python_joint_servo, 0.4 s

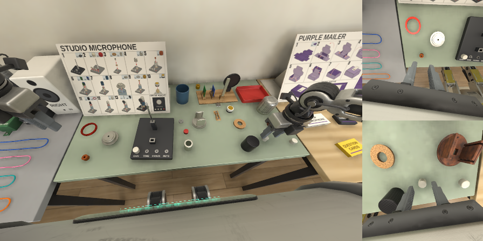R joints -2 88 -21 120 -103 71 -148, 306 -390 43, 0 0 -100, 0 -100 0, 44. L joints 54 81 -45 125 92 -101 27, 331 340 192, 0 0 -100, -25 -97 0, 28. Torso joints 373. Base. Head -6 55. Camera 112 -8 475, 57 -6 -82, -10 -99 0
right.servo_j([-0.036, 1.544, -0.372, 2.094, -1.804, 1.234, -2.578])
right.gripper.move(0.044)
left.servo_j([0.950, 1.418, -0.779, 2.181, 1.599, -1.762, 0.474])
left.gripper.move(0.028)
torso.move(0.373)
base.move(0.000, 0.000, 0.000)
head.move(-0.105, 0.960)

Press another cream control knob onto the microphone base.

right.servo_j([-0.041, 1.484, -0.387, 2.070, -1.863, 1.242, -2.579])
left.servo_j([0.949, 1.417, -0.780, 2.182, 1.598, -1.762, 0.476])
